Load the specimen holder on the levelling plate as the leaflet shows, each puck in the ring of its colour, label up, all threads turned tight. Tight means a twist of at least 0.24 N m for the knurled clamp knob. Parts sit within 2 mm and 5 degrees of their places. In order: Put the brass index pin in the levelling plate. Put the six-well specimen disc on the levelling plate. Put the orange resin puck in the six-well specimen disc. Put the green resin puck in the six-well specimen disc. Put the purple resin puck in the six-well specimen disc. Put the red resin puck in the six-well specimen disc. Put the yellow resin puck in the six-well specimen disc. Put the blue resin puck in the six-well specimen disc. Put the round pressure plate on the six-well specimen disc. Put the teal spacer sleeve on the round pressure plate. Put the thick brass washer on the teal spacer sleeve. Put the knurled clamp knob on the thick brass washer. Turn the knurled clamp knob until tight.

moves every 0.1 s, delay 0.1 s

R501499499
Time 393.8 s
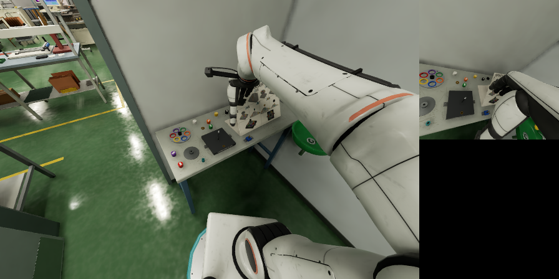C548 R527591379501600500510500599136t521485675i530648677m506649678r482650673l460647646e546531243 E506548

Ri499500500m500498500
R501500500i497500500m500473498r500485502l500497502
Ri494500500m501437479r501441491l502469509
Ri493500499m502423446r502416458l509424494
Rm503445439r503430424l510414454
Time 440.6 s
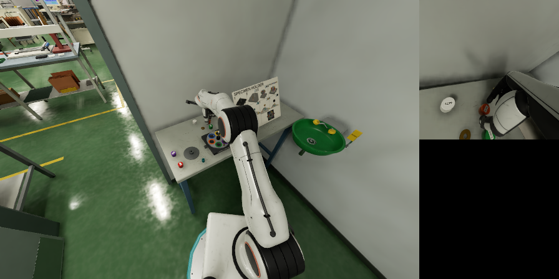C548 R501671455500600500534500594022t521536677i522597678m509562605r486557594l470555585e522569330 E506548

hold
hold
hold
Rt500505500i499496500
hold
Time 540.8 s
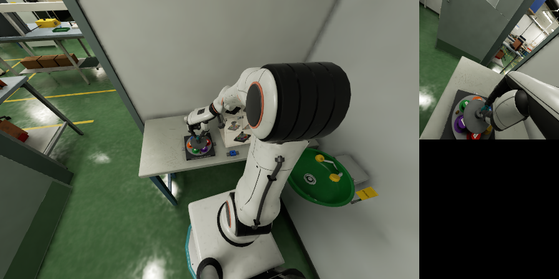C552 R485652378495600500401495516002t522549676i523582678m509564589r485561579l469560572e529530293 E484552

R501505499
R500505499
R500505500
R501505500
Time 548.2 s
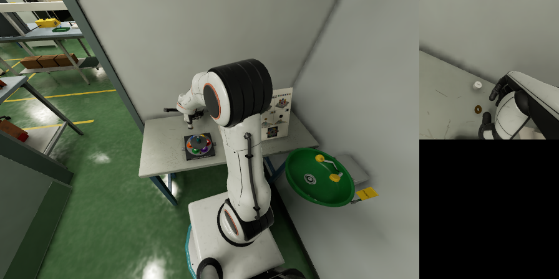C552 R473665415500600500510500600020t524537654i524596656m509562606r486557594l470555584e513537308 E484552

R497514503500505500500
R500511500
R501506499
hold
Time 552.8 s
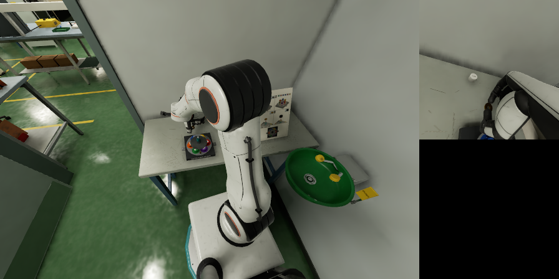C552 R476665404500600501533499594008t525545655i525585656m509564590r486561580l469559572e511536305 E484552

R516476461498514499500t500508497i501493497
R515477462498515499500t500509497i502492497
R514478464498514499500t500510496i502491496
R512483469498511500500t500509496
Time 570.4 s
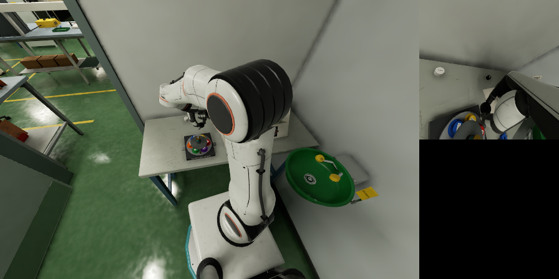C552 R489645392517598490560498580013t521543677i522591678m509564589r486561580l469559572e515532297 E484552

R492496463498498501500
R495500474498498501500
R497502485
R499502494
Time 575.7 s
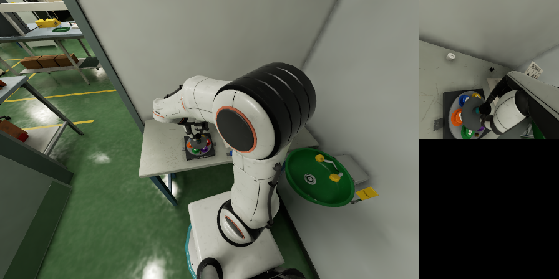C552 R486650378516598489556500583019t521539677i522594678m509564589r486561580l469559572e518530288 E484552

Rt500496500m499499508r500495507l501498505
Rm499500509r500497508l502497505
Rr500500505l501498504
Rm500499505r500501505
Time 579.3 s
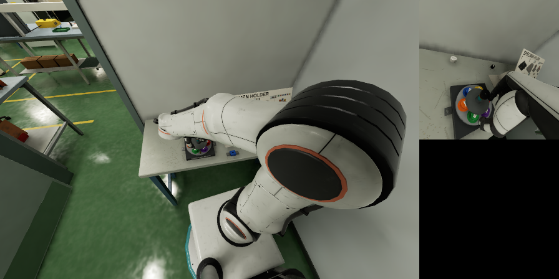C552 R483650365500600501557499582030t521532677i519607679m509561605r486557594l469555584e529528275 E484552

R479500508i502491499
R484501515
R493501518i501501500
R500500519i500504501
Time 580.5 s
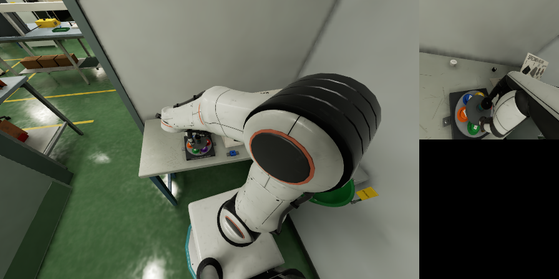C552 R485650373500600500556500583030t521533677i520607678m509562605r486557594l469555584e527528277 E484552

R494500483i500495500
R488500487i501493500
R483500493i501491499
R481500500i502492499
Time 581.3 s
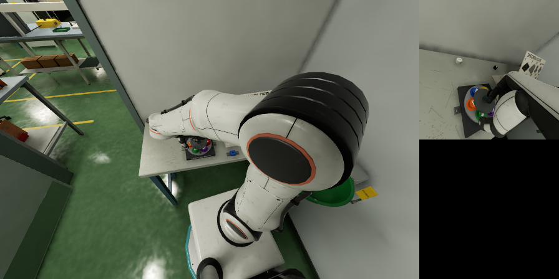C552 R476650367501600500557499582024t521532677i522594677m509561605r486557594l469555584e525529279 E484552

R508501518i499506501
R514500514i499508501
R519500507i498509501
R523500500i498510501
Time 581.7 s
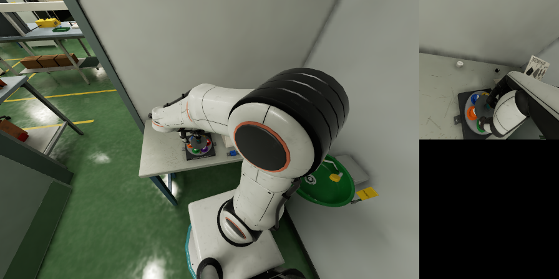C552 R477650375500600500556500583023t521533677i523593677m509562605r486557594l469555584e523529282 E484552

R524501491i496510501
R519501485
R509499482i498497500
R501499481i499495500
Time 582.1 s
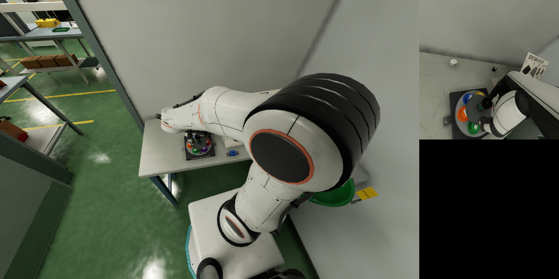C552 R485651372500600500556500583030t521533677i520607679m509562605r486557594l469555584e527528278 E484552

R494500483i500495500
R488500487i501492499
R483500493i502490499
R480500500i502490499
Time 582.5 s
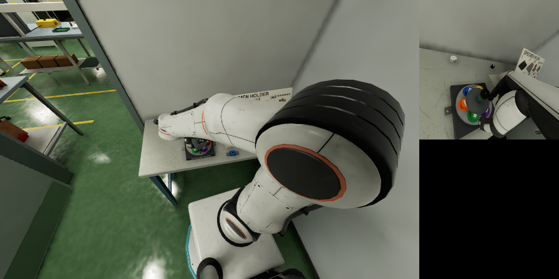C552 R483651365501600501557499582030t521532677i519607679m509561605r486557594l469555584e529528275 E484552

R481500508i502493499
R486501515
R493500518i500502500
R500500519i500505501
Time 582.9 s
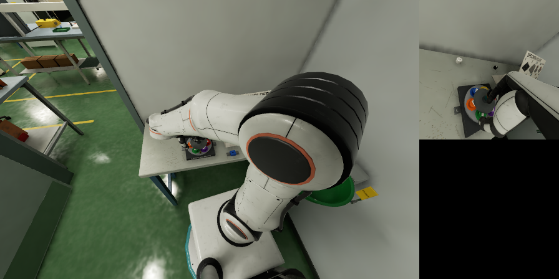C552 R476651368501600500557499582024t521532677i522593677m509561605r486557594l469555584e524529280 E484552

R508500517i499506501
R514500514i499507501
R515500509i498509502
Ri498510502
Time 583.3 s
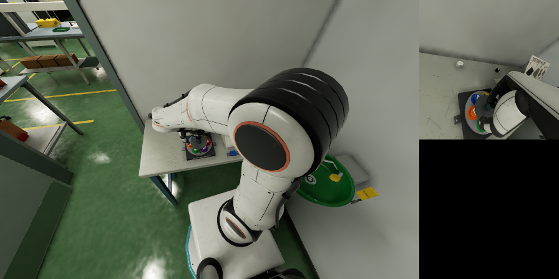C552 R477651374500600500556500583023t521533677i523593677m509562605r486557594l469555584e523529282 E484552

Ri497510502
Ri497505500
hold
R507500498i498500499
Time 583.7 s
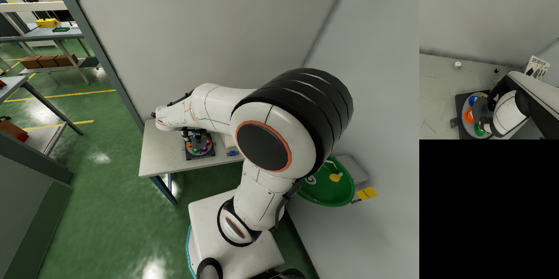C552 R479651376500600500556500583029t521533677i521604679m509562605r486557594l469555584e523529282 E484552

R515500496i499498499
R516500496i499496499
Ri499494499
Ri500494500
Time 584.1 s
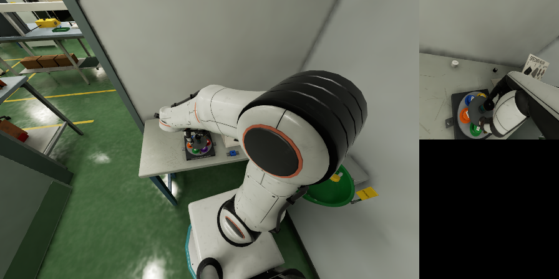C552 R483651375500600500556500583030t521532677i520606678m509562605r486557594l469555584e525529280 E484552

Ri500493500
Ri501492500
R504500495i501492499
R508500488i501491499
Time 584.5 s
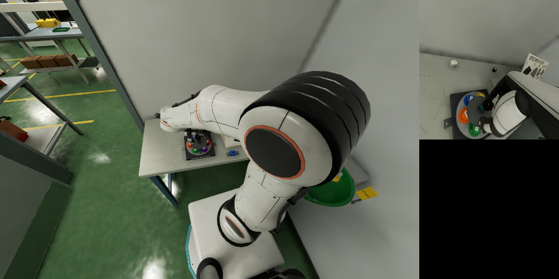C552 R484651375500600500556500583029t521532677i520605679m509561605r486557594l469555584e525529280 E484552

R507500482i501490498
R501500480
R493500482i501489498
R487500486
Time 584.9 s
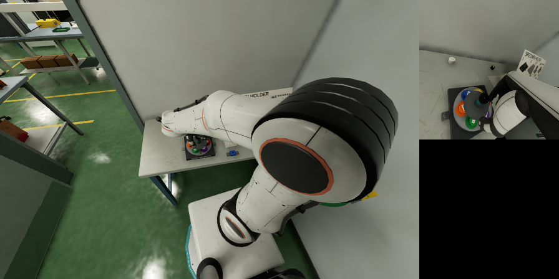C552 R486651369500600501557499582028t521532677i520603678m509561605r486557594l469555584e529528275 E484552

R483499493i501492499
R481500500
R482500507i501499500
R487500513i500502501
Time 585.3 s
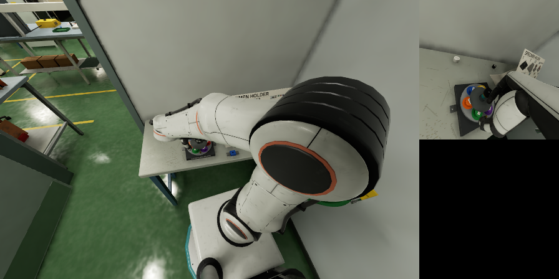C552 R479651365501600501557499582023t521532677i522593677m509561605r486557594l469555584e527528277 E484552

R494500516i500505501
R501500518i499507501
R508500516i499508501
R514500513i498510501
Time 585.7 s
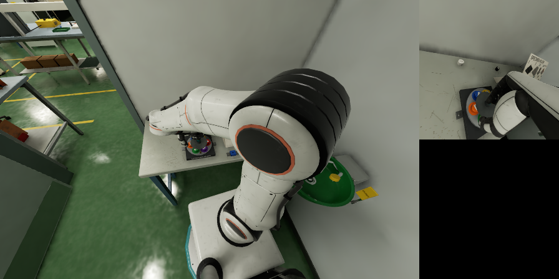C552 R476651372501600500556500583023t521533677i523593677m509562605r486557594l469555584e522529282 E484552

R520500507
R523500500i498509501
R523500491i497507501
R517500484
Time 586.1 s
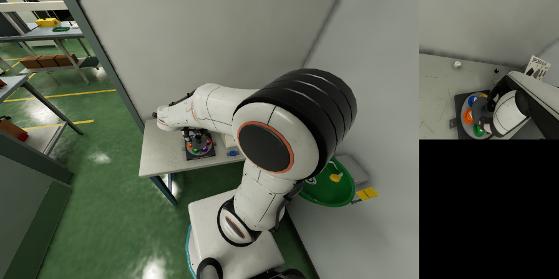C552 R482651375500600500556500583029t521533677i522604678m509562605r486557594l469555584e524529281 E484552

R508499482i499498500
R501500481i499495500
R494500483i500494500
R488500486i501492499
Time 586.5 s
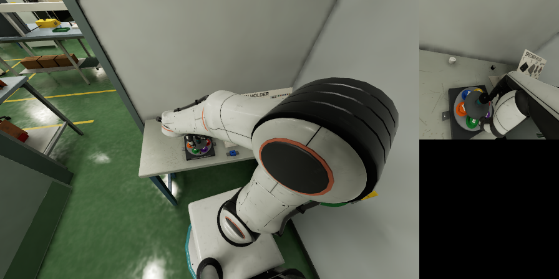C552 R485651368500600501556499583031t521532677i519608679m509562605r486557594l469555584e529528275 E484552

R483500493i502491499
R481500500i502491499
R479499508i502490499
R479499517i502491499
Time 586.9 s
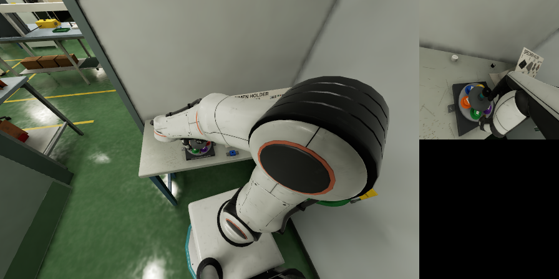C552 R480651364501600500558499581029t521532677i520604678m509561605r486557594l469555584e527528277 E484552

R487501522
R500502520i500502500
R508500517i500503500
R514499514i499508501
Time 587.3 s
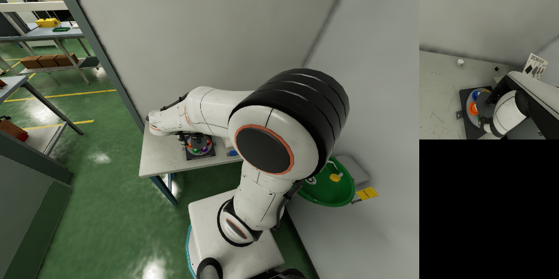C552 R476651371501600500557500582022t521532677i522591677m509561605r486557594l469555584e522529282 E484552

R519500507i499508501
R522500500i498512502
R524500499i496518503
R525500502i496522504
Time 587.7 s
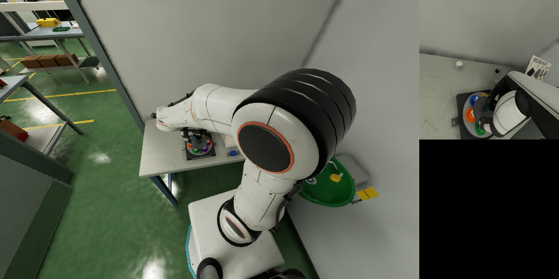C552 R480651375499600500555500584019t521533677i526585675m509562605r486557594l469555584e525529281 E484552

R525500504i494528504
R523499504i493534505
R521500502i491538505
Ri494513501
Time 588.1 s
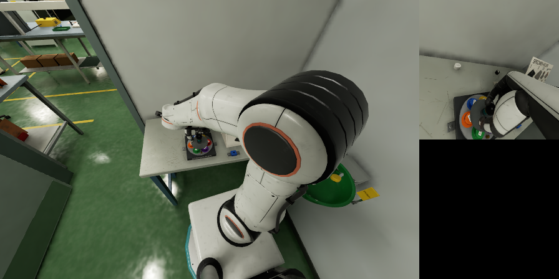C552 R486651377500600499555500583031t521533677i521608679m509562605r486557594l469555584e526529280 E484552

Ri500491499
Ri503485499
hold
Ri501494500
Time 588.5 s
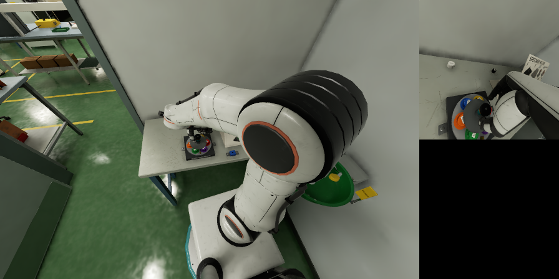C552 R486651378500600500556500583030t521532677i520606678m509561605r486557594l469555584e525529281 E484552

Ri500497500
R500500500
hold
R500499500
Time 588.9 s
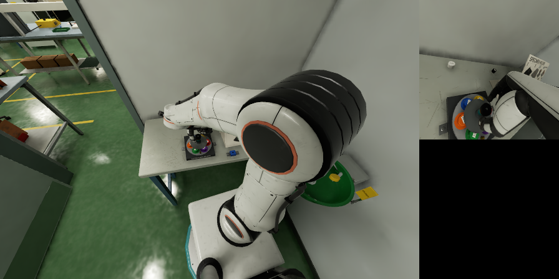C552 R486651378500600500556500583027t521532677i521601678m509561605r486557594l469555584e525529281 E484552

hold
hold
Rt500504500i500496500
Rt500506500i500494500
Ri500494500
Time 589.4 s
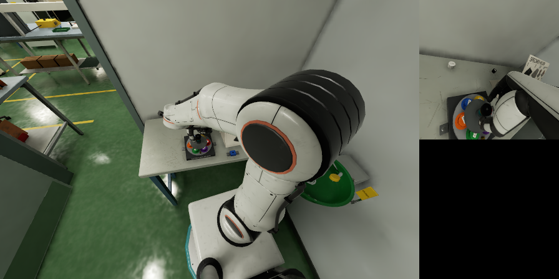C552 R486651378500600500556500583024t521534677i522599678m509561605r486557594l469555584e525529281 E484552

Rt500505500i500494500
Rt500505500i500494500
Rt500501500i500494500
Ri500493499
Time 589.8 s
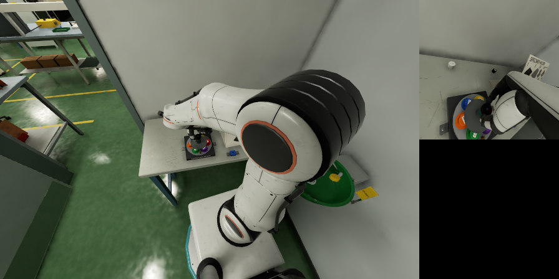C552 R486651378500600500556500583016t521539677i522592679m509561605r486557594l469555584e525529281 E484552

Rt500503499i500497499
Rt502517496i502486496m500500498r500500498l501500498
Rt503529491i504475491m500500495r500500496l501501496
Ri504476492r500500496
Rt502528491i504475491m500500495r500500496l501501496
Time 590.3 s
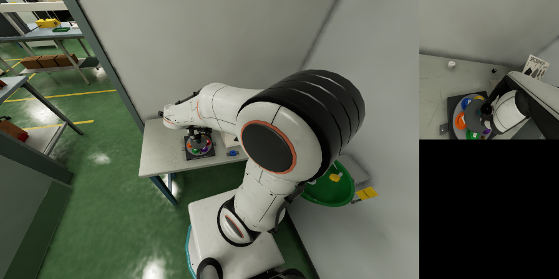C552 R486651378500600500557500583013t522541677i522589678m509562602r486557591l470556582e525529281 E484552

Rt502531490i505472489m500500496r500500496l501501497
Rt502534489i505468488m500500496r500500496l501501497
Rt503535488i506467487m500500496r500501496l500501497
R501499500500503500500m500500496r500501496l500501497
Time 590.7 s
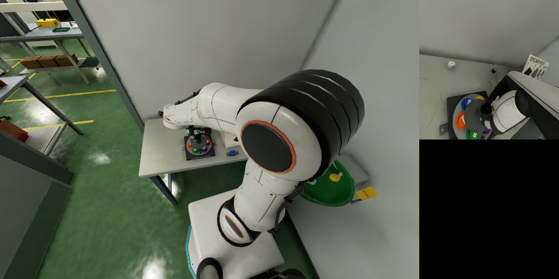C552 R486651378500600500557500582013t522541677i523588678m509562596r486557586l470557577e525529281 E484552

R501499500500516500500m500500496r499501496l500501497
R500499501500528500500m500500496r499501496l500501497
R499499501500533500500
R500499501500534500500t507536487m500501497r500502498l500501498
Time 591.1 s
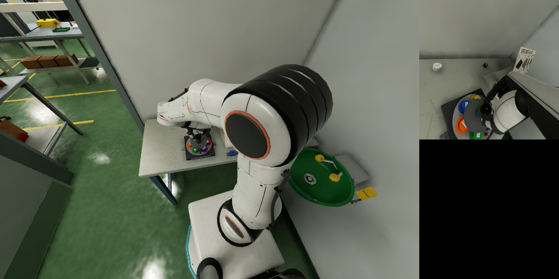C552 R486651378500600500578500562011t518542676i529587678m509562592r486558582l469559574e520530286 E484552

R500499500499534500500
R501499500499532500500t515535488m500502498r500502499
R501499499499527500500t519534489r499502499
R501498498499521500500t523533489
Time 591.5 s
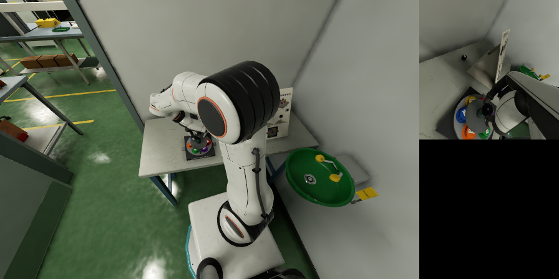C552 R486651378501600501599499515008t508545675i530584678m509564589r486560580l469559572e510534299 E484552

R501498498499518501500t525533489
R501498499499517501500t527533488i497470486
R501498499499513500500
R500499499500496500500t529535488i500470487
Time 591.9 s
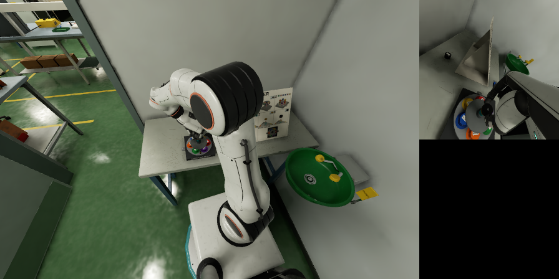C552 R486651378500600501600500494011t509543675i523587678m509564589r485561580l469559572e508536303 E484552

Rt528536487i505471489
hold
hold
hold
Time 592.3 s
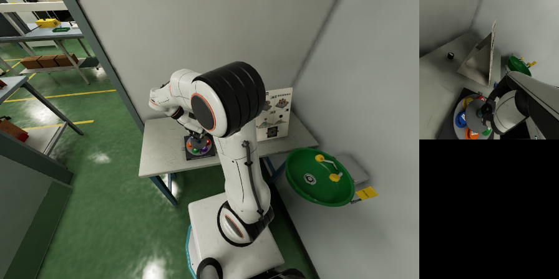C552 R486651378500600501600500501013t517542676i522588678m509564589r485561580l469559572e508536302 E484552

Rt514524493i502480493
Rt503506499i500495499
Rt500499500i500501500
R501499499t501498500i500501500
Rt502498500i500501500
Rt501498500i500501500
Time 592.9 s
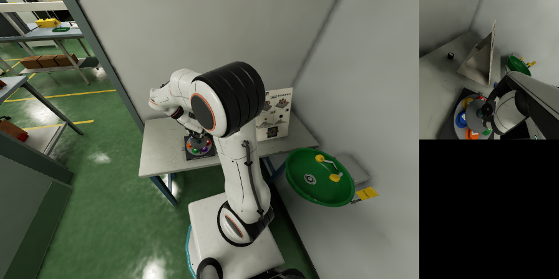C552 R486651378500600501600500500016t516540676i522591678m509564589r485561580l469559572e508536302 E484552

Rt502494500i500506500m500500503r500499502l500499502
Rt503490500i499513499m500495506r500500505l501496504
Rt503488500i499517499m500499508r500498505l500498506
Rt502492500i499510500m500500509r500497509l502497506
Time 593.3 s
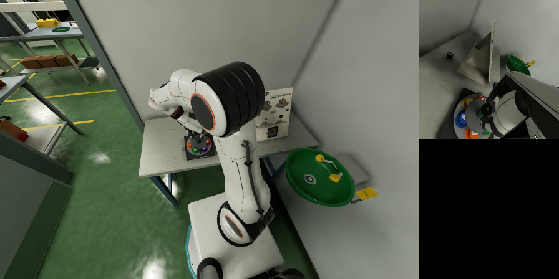C552 R486651378500600500600500499025t518534676i522597678m509563592r485560582l469558574e508536302 E484552

Rt502496500m500500509l501499508
Rm500500508r500499507
Rr500500503l501500503
Rr500500502l501500501
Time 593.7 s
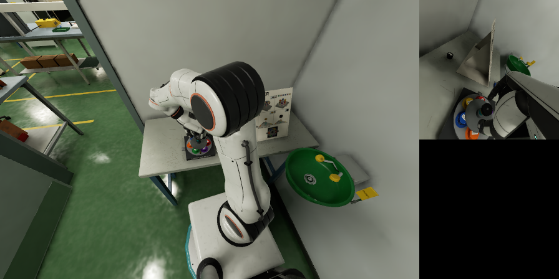C552 R486651378500600500600500499037t521526676i521607678m509561603r486557591l470555583e508536302 E484552

hold
Rr500500501l500500501
R501496499
R501488498
R502478493
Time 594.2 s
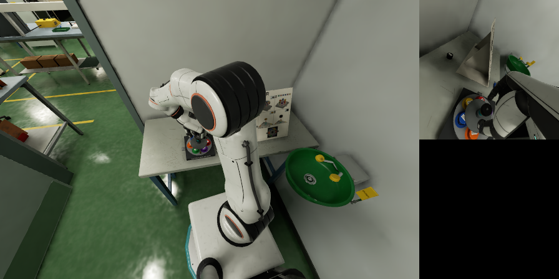C552 R486650378500600500600500499038t521525676i521607678m509562605r486557593l470555585e508536302 E484552

R505469481
R507464470
R508465463
R508468463
